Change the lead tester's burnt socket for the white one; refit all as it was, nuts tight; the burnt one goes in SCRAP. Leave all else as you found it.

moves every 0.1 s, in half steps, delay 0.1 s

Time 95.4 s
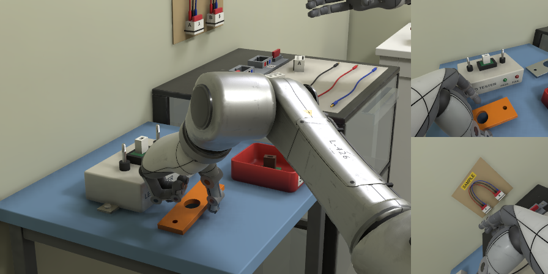C521 R564561575433511426428514568104t509490633i525612635m507613635r489613631e686608582 L497613466521590539590498457029t513481634i516418636m507453580r490457571e563590368

Lt501493500i500506500
Lt501496500
Lt500497499i501507498
Lt500491498i502514496m500500497r500500497
Lt500486497i502518495
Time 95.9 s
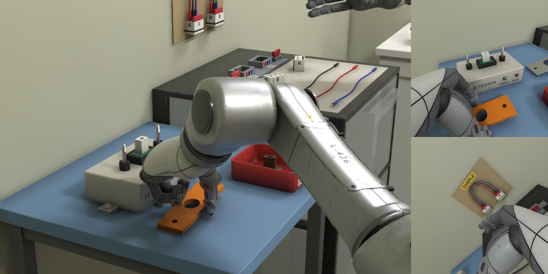C521 R564561575433511426428514568104t509490633i525612635m507613635r489613631e686608582 L497613466520590539590498457022t514478634i517426635m507453579r490457570e563591368

Lt501484497i502515496m500500496r500500497
Lt501482496i502516496m500500497r500500497
Lt501482496m500500497r500500497
Lt501482496m500500497r500500497
Lt501483497i502517496m500500497r500500497
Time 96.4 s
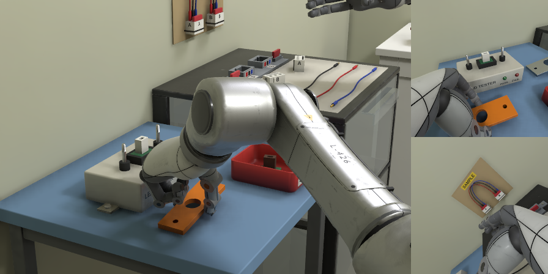C521 R564561575433511426428514568104t509490633i525612635m507613635r489613631e686608582 L497613466520590539590498457021t514477634i517427635m507453574r490457565e563591368

L502496499t501484497m500500497r500499497
L501486497t501484497m500500497r500499497
L500472500t501483496m500500497
L496456506499500503500t501483496m500499498r499499498
L488446517495500504500t501483496m500499498
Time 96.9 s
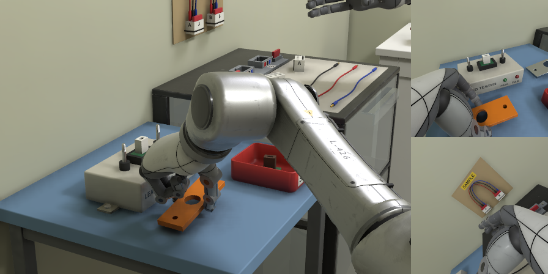C521 R564561575433511426428514568104t509490633i525612635m507613635r489613631e686608582 L496608467520590539590499457021t514477634i517427636m507453569r489455561e561588368

L477440534493500504500t501483496m500499499r499498499
L462438550491500504500t501483496m500499499
L454442561491500504500t501483496
L450450567491498504500t501483496
L450460567491498504500t501483496
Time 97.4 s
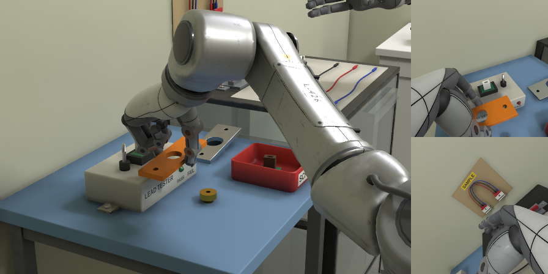C521 R564561575433511426428514568104t509490633i525612635m507613635r489613631e686608582 L488595478517593533590498457022t514477634i517427636m507451568r489453560e550578384

L455472562492498506500t501483496
L466488548492498506500t501483496
L477500531494498505500t501483496
L488506512495500504500t501483496
L496506502499500503500t501483496
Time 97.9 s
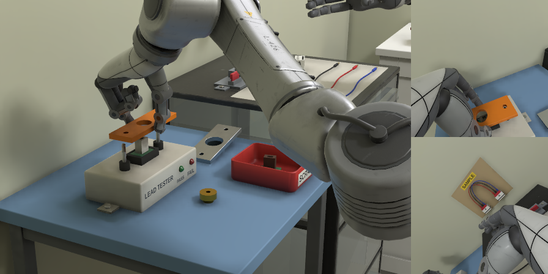C521 R564561575433511426428514568104t509490633i525612635m507613635r489613631e686608582 L478592491514596526591498458022t514477634i517427636m507451568r489453560e545571399

L501504497t501483496
Lt501483497
Lt501483497
Lt501483496
Lt501483496
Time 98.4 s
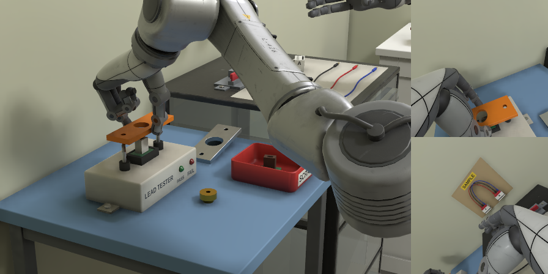C521 R564561575433511426428514568104t509490633i525612635m507613635r489613631e686608582 L478593491513596526591499458022t514477634i517427636m507451568r489453560e546572399

L501502497t501483496
L501508497498498501500t501483496
L502510499t501483496
L504510498t501483496
L504510498t501483496
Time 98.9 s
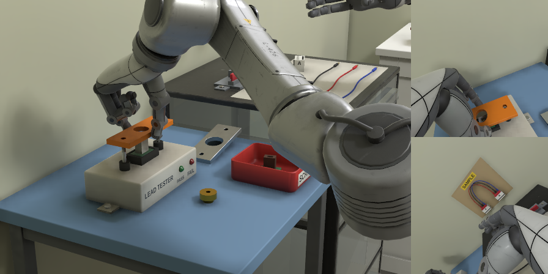C521 R564561575433511426428514568104t509490633i525612635m507613635r489613631e686608582 L478595491512596525591499459022t514477634i517427636m507451568r489453560e546573399

L501510497t502483496
L501508497t502483496
L502508499t502483496
L502508499t502483497
L501508497t502483497
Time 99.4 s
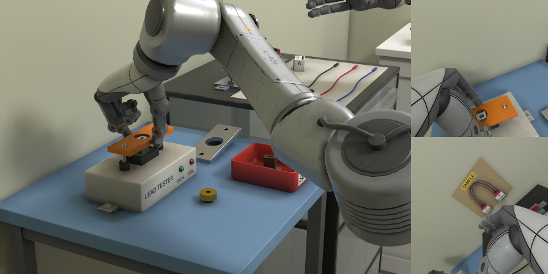C521 R564561575433511426428514568104t509490633i525612635m507613635r489613631e686608582 L478598491512596525591499459022t514477634i517427636m507451568r489453560e547574399

L501510497t502483497
L502510499t502483496
L502510499t502483496
L501508497t502483496
L501506497t502483496
